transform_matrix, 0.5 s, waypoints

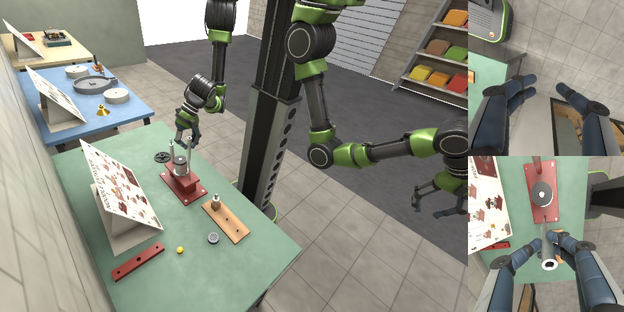R 418 15 305, 0 0 -100, -100 3 0, 7, tips 0 -14 145, 12 8 147, -12 12 147. L 83 743 380, 0 0 -100, -26 97 0, 30, tips 0 24 146, 12 -23 147, -12 -23 147. Base. Camera 777 617 856, -55 -52 -65, -74 67 9
right matrix: -0.028 -1.000 0.001 0.418 -1.000 0.028 -0.003 0.015 0.003 -0.001 -1.000 0.305; gripper: 0.007; thumb: 0.000 -0.014 0.145; index: 0.012 0.008 0.147; middle: -0.012 0.012 0.147
left matrix: -0.966 -0.258 0.002 0.083 -0.258 0.966 0.003 0.743 -0.003 0.003 -1.000 0.380; gripper: 0.030; thumb: 0.000 0.024 0.146; index: 0.012 -0.023 0.147; middle: -0.012 -0.023 0.147
base: 0.000 0.000 0.000

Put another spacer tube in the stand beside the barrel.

right matrix: -0.033 -0.999 -0.002 0.423 -0.999 0.033 0.000 0.013 0.000 0.002 -1.000 0.191; gripper: 0.000; thumb: 0.000 -0.008 0.143; index: 0.012 0.003 0.145; middle: -0.012 0.006 0.144
left matrix: -0.966 -0.258 0.003 0.083 -0.258 0.966 0.004 0.743 -0.003 0.003 -1.000 0.381; thumb: 0.000 0.025 0.146; index: 0.012 -0.023 0.146; middle: -0.012 -0.023 0.146
